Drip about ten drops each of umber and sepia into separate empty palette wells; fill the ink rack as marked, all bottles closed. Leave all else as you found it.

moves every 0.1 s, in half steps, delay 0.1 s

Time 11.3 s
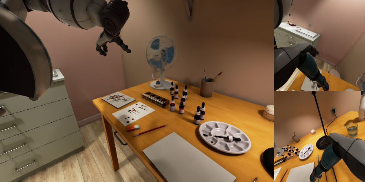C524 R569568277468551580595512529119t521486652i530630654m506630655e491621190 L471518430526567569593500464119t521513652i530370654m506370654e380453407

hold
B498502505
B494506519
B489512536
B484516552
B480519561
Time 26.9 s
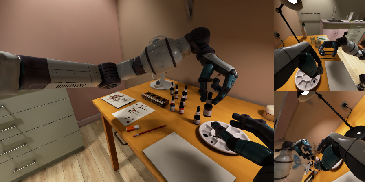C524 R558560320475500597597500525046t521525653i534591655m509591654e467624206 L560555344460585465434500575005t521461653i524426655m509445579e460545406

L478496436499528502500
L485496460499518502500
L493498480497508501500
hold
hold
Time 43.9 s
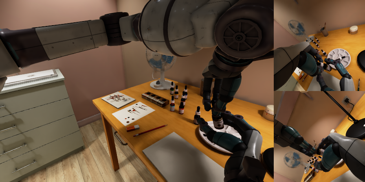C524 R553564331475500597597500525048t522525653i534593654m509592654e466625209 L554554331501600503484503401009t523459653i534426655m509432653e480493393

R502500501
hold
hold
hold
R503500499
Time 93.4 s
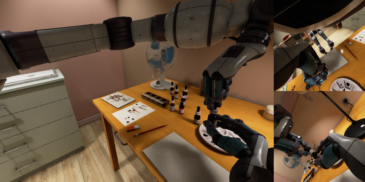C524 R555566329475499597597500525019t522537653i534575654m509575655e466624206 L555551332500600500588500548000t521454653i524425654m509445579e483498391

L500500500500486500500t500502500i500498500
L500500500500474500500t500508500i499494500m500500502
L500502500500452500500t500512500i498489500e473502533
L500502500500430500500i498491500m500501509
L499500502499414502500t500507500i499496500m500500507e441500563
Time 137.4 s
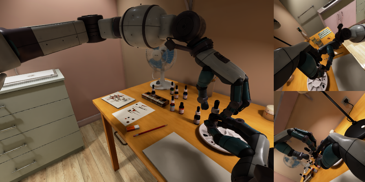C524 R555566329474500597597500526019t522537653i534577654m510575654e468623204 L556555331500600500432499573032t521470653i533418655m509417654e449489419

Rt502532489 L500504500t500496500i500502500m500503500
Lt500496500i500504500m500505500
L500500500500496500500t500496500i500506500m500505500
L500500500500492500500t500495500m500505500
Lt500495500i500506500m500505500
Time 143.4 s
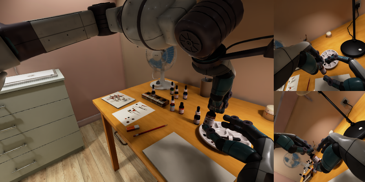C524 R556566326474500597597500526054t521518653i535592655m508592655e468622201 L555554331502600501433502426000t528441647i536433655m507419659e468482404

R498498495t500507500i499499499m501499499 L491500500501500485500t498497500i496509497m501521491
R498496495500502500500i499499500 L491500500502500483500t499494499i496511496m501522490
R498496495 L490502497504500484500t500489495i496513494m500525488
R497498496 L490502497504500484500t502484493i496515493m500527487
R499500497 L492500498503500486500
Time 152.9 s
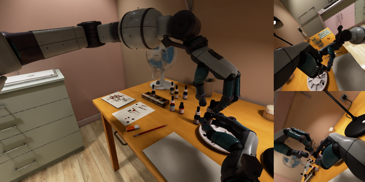C524 R553567333475499597597505525019t522537653i534575654m508575654e466624209 L554553335499600498433501574021t521466654i534420654m508429650e446496422

Lt501497499i500501500m501485507
Lm501483508
Lt500498500m501482508
Ri496478491 Lm501482508
Li500502500m500488506
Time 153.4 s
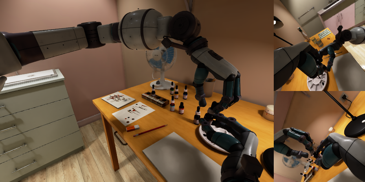C524 R553567333475499597597506525019t521537653i534576655m508575654e466624209 L554553335499600498433501574021t521464653i534421655m509424652e445496422

L499516502501496503500t500496500i500505500m500495503
L500508500500492500500t500494500m500505498
L500500500500494500500i500501500
L497498501t500495500i500499500
Lt500496500
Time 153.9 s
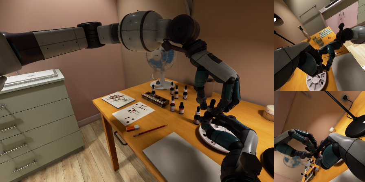C524 R553565333475499597597505525019t521537653i534576655m508575654e466624209 L554556335498600498430500571017t521458653i534423655m509419655e445496422

L498500504t500496500
L498500504t500500499i499502500m500501500
L498500504t501492497i499507498m499506498
Lt501486495i498510497m499508497
hold
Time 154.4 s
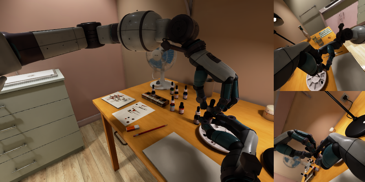C524 R553566333475499597597505525019t521537653i534576655m508575654e466624209 L553555336498600498430500571012t522455652i534423655m509422654e445496423

Lt502486495i498509497
Ri496477490m499483492 Lt502483494i498511496m500507497
Lt503480493i498513496m500508497
hold
L500500500500496500500
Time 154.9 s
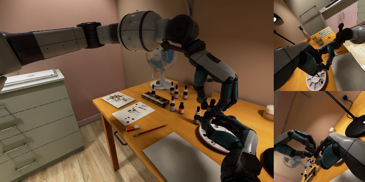C524 R553566333475499597597505525019t521537653i534575654m508575654e467624209 L553556336498600498430500571009t521453652i534423655m509423654e445496423

L498498499500484500500e493476501
L498498499503472499500
L497498496504456497500t503480492i497514495m499509496
L496500495504444497500t504482493
L495500497504440500500i498513496e503492499
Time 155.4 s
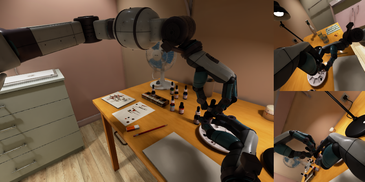C524 R553566333475499597597505525019t521537653i534576655m508575654e466624209 L553555335499600499414500551008t518452652i534424655m509423654e443490422

L497500496504434500500t508482493i498512496e516550500
L499500497505426498500t509478492i498512496m500512495e533580493
L501498498506422497500t510475490i497512495m500514494
L501500494507416499500t511473488i497513495m499517493
L500496491509414500500t513473488
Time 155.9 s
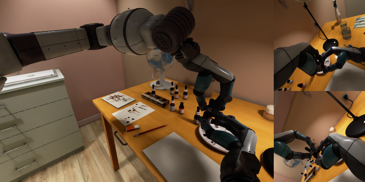C524 R553566334474500597596505526019t521537653i534576655m508575654e467624209 L552555334500600502401500489006t515451651i535428653m509421654e448498421

L501498494507432499500t515474489
L501498498505454498500t518475490
L499498502504476500500
Rt505540483i496475490 Lt520474489m500518492
hold
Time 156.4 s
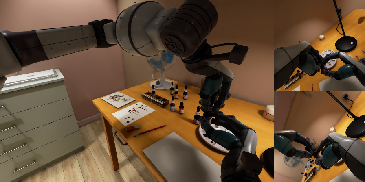C524 R552565334474499596596505526019t522537653i534576655m508575654e467624209 L553555333500600505415503447003t512449650i534431652m508420655e462496411

Lt521474489m500519491
Rt505539484i494476490 Lt513480492i498506498m499515494
Rt504536485i494477490m500484493 L500498500t503493498i499502499m499506498
Rt504535487i495478491m500485494 L500496500t497500500i500500499m499500500
Rt504533487i497479491m500486494 L498490499t497501500i500499500
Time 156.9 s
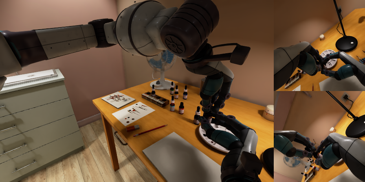C524 R553565333474499597596504526019t521537653i533576655m509575654e467624209 L553555333499600506415503447005t516450651i535431653m508418655e462496411

Rt504533488m499487495 L498486499i500499500m500500499
Rt504532488i497480492 L498480499t499501499i500499500
Rm499488495 L496474498t500503499i500497500m500498499
L496468498t502510501i500492501m501494500
Rt504531489i498481493 L498466499t505515502i501485501m501491500e496474500
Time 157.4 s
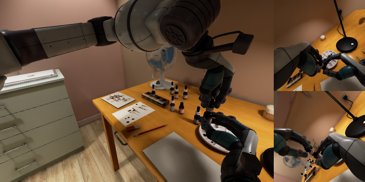C524 R553566333475499597597504525019t521536653i533575654m509575654e467624209 L552550333499600506416503446011t514453651i535427653m508417655e462494411

L500468500t505516502i500481501m501491500
L498472499t505512502i498486501m500495500
L498484499t503507501i498496501m500499500
L500494500i499503500m500502500
hold
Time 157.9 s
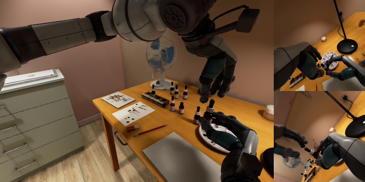C524 R553566333475499597597505525019t520536653i534575654m509576654e466624209 L552543333499600506416503446043t521472653i534409655m509408655e462489411

Li500502500m500503500
hold
Lt501505501i499494502m500506497
Lt500517502i496480503m498521484
Lt500531501i493471501m498532462
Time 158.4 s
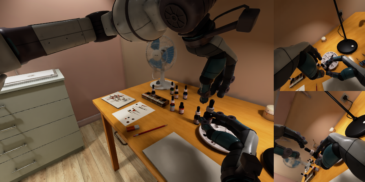C524 R553566333475499597597505525019t520536653i534575654m509576654e466624209 L552543333499600506416503446043t521474654i533408656m509414653e462489411

Lt501533499i490468497m500529452
Rt506531489 Lt501526496i493477495m501514461
Li494488496m501503476
Lm501500489
Lm500500494
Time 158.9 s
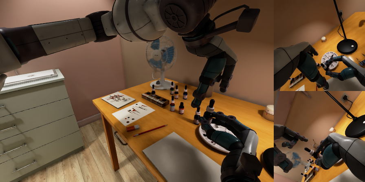C524 R553566333475499597597505525019t521536653i534575654m509575654e466624209 L552543333499600506416502446082t522512652i522374654m508446597e462489411

Li500496499
Lt500493502i500502501
R500498500 L499500502496500498500t500490502i500506501
R500496500 L499500502490502497500t500487501i500510501
R500494500 L499502506481504492500t500488500i500510500
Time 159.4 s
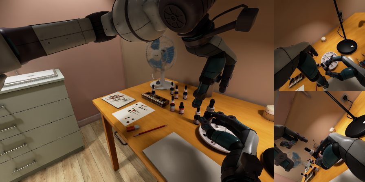C524 R553565333475499597597505525019t521536653i534575654m509575654e466624209 L552543333500600504416502447074t522506653i522378655m508446593e461489411

R500492500 L499502511473506490500t500490500i500510500
R499490502499500497500 L497504510468508487500t499490500i499510500
R499490502 L497504510465508485500t499490500i499511500e435556544
R500490500498500499500 L500506509463508485500t500489500i500511500e428554545
R501490498498500499500 L500506509461510484500t500490500i500510500
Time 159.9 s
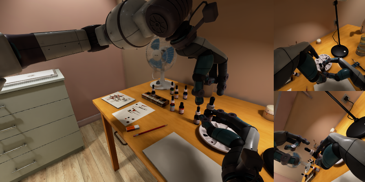C524 R553563333475500597597504525019t521536653i534575654m509575654e468624209 L552544334509597478412497452049t521490653i521395655m508446593e449500420

R501488498 L500506509461510484500t500491500i501510500
R502490501499500497500 L499508511460508485500t500491500i501511500
R502490501 L499508511462508486500t500491500i501511500
R500490500498500499500 L500510509463508485500t500491500i500506500
R501490498 L502508508461508484500t500491500i500506500e437556516
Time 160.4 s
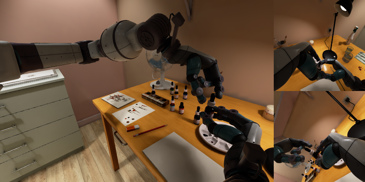C524 R553560333475501597597502525019t521536653i534575654m509575654e470624210 L552545334518582445408495461027t521476653i522411655m508446593e431517429

R501490498 L501510507461510484500t500499499i500504499
R500488500499500497500 L501510507461510484500t501490498i502515497m500500497
R500488500 L501512507460508485500t500499500i500502500m501500500
R500490500 L502510508460508485500t500495499i500504499m500500499
R501490498498500499500 L502512505463508485500t501486497i502512497m500500498
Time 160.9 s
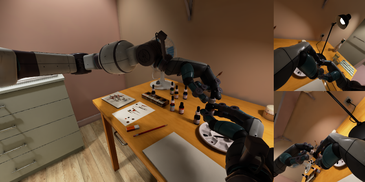C524 R553558333475503597597502525019t521536653i534575654m509575654e471623211 L552546335522555419404496471014t522467653i523419654m509446592e418532431

R500490500t506531489i496481492 L503512504465508485500t500501501i500497501m500500501
R502490501 L503510504468508487500i499494502e482554488
R503494499500500500500 L503510504475506491500t499509502i498490502e489546487
R501496498 L502504501483504493500t499504500i499496500
Lt500501500i500499500
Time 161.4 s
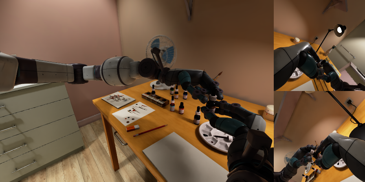C524 R553556333475504597597501525019t521536653i533575654m509575654e473623212 L553548336521529407402499478017t521468653i523415655m509446593e412545428

L501500498496500498500i500501500
hold
hold
hold
hold
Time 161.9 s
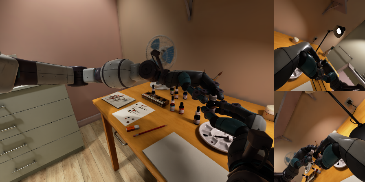C524 R553555333475504597597501525019t521536653i533575654m509575654e473623211 L553548336521527406402500479017t521468653i523415655m509446593e411549427

hold
L500498500
L502496501t500498500i500503500
L502494501t500494500i501506500
Li501506500
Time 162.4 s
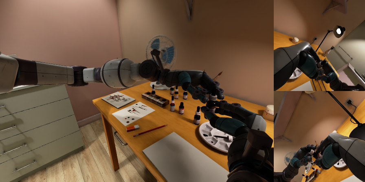C524 R553555333475504597597501525019t521536653i533575654m509575654e473623211 L553547336521527406402500479016t521467653i523417655m509446593e411548427

L500498500t500495500i501506500
Lt500495500i501506500
Lt500495500i501506500
Lt500499500i500502500
Lt501493498i501508498m500500498
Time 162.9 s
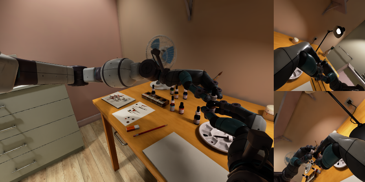C524 R553555333475504597597501525019t521536653i533574654m509575654e473623211 L553547336521527406402500479006t522461654i524424656m509446593e412548427

Lt501486495i502514495m500501496
Lt502481494i503519493
Lm500500496
Lt501480494i503519493m500500496
Lm500500496
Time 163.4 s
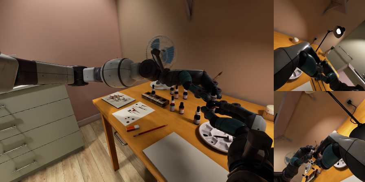C524 R553555333475504597597501525019t521536653i533574654m509575654e473623211 L553547336521527406402500478004t522460653i524426655m509446588e412548427

Lt502476492i504522492m500500496
Lt504466486i506532485m500500496
Lt504465485i506534484m500500496
Lt504465485i506534484m500500496
Lm500499497
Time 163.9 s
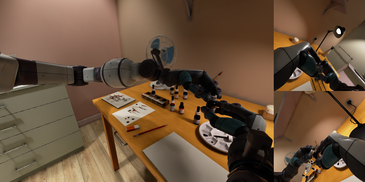C524 R553555333475504597597501525019t521536653i533574654m509575654e473623212 L553547336521527406402500478003t522459653i525426655m509446582e411548427

hold
hold
Rt508540484i496478491m499485494 Lm500499499
Rt508542483i496477490m499484493
Rt508542482e519492474
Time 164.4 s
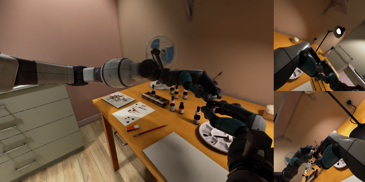C524 R553555333475504597597501525019t521536653i532574654m510575654e473623212 L553547336521527406402500478003t522459653i524426655m509445579e411548427

Re537482447
Re545476438
Re544474440
R500498500e545470442
Re544468444
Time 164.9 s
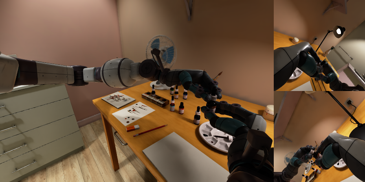C524 R553555333475504597597501525019t522536653i532574654m510575654e481619200 L553547336521527406402500478003t522459653i524426655m509445579e412548427

Re544468449
Re543468450
Re541466454
Re541464458
Re540464460
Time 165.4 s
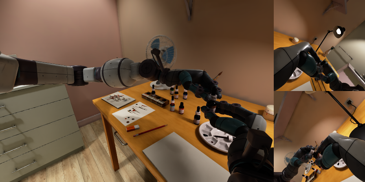C524 R553555333475504597597501525019t521536653i532574654m510575654e492611187 L553547336521527406402500478003t522459653i524426655m509445579e412548427

Re539464462
R500498500501498498500e537464465
Re535464469
Re534464471
Re533464472
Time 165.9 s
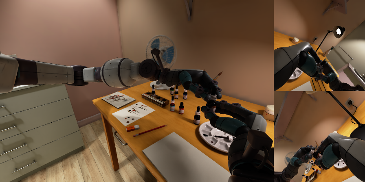C524 R553555333474504597597500526019t521536653i532574654m510575654e502602178 L553547336521527406402500478003t522459653i524426655m509445579e411548427

Re532466474
Re531466476
Re529466479
R500498500500502500500e514484491
R498498499500508500500e489512508
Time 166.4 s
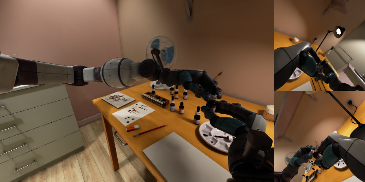C524 R553555333475504597597500525019t521536653i532574654m510575654e509593171 L553546336521527406402500478003t522459653i524426655m509445579e411548427

R496500500499514502500e459546530
R494500499500522500500
R491500500500534500500e407588575
R488500501500548500500e397590594
R487500500500554500500e390586611
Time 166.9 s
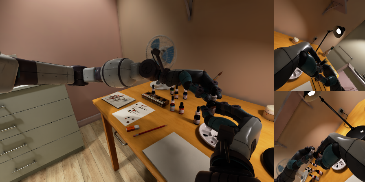C524 R553556333496504600600501504019t521536653i532575654m510575654e496606181 L553547336520527406402500479002t521458652i524425655m509445579e411548427

R488498501500552500500e383578623 Lt505468487
R490498501502542501500m497482492e393560615
R493498501502528501500
R496498500500516500500t508539483m497480490
R498498499500508500500 Lt508470488i506537483
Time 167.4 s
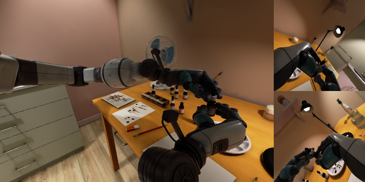C524 R552555332529504595596501471019t520538652i532576655m509577655e471623207 L553547335520527406402500480002t519456652i524424656m509445579e412549427

R498500499
hold
hold
L501500503500492500500t508467486i507541479
L499502502500488500500t509465485i508543478
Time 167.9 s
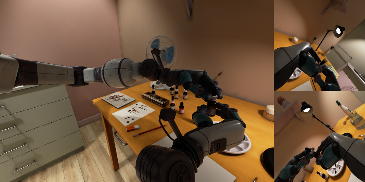C524 R552555332532505595595500468019t520538652i531576655m508577655e469624209 L553547335520527406402499479002t520456652i525424656m509445579e412549427

L499502502500482500500t509464484i508543477
L498502499500480500500i508543478
L495500497500478500500
L495502497500474500500
L496502500501470498500
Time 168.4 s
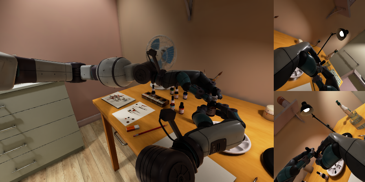C524 R552556332532505595595501468019t520538652i531576655m508577655e469624209 L553547335534527410406499465002t521456652i524424656m509445579e409543429

L496502500501470498500
L496502500500472500500e491604450
L496502498500478500500
L498504499500486500500
L500502500
